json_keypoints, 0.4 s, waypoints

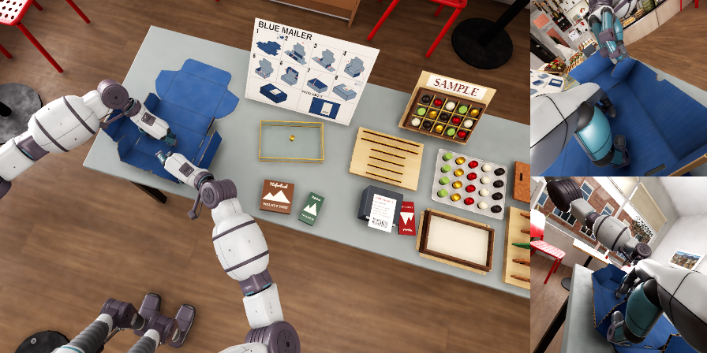R 633 -30 873, 21 48 -85, 35 77 53, 26, tips 24 26 133, 25 90 135, 9 54 93. L 737 69 802, 0 -1 -100, 9 100 -1, 25, tips 24 -26 133, 25 -90 135, 9 -55 93. Base. Camera 377 -411 1936, 29 6 -96, 29 -96 2
{"right": {"points": [607.9, -88.0, 974.7, 625.4, -47.9, 860.6, 641.4, -12.6, 884.6], "thumb": [24.1, 26.1, 133.4], "index": [24.6, 90.3, 135.3], "middle": [8.8, 53.9, 93.3]}, "left": {"points": [736.9, 71.0, 921.8, 739.1, 91.8, 801.5, 734.8, 46.6, 802.1], "thumb": [24.0, -26.4, 133.3], "index": [24.8, -89.9, 134.6], "middle": [8.8, -54.6, 92.8]}, "base": [0.0, 0.0, 0.000]}

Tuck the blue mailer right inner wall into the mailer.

{"right": {"points": [595.2, -62.3, 946.1, 610.9, -25.6, 830.7, 627.2, 10.3, 853.2], "thumb": [23.7, 26.2, 133.5], "index": [24.3, 90.3, 135.2], "middle": [8.8, 53.9, 93.4]}, "left": {"points": [736.8, 68.8, 908.4, 739.3, 95.3, 788.5, 734.5, 43.3, 788.3], "thumb": [23.3, -25.7, 134.1], "index": [22.8, -100.9, 140.6], "middle": [8.8, -54.6, 92.9]}, "base": [0.2, -0.1, 0.000]}
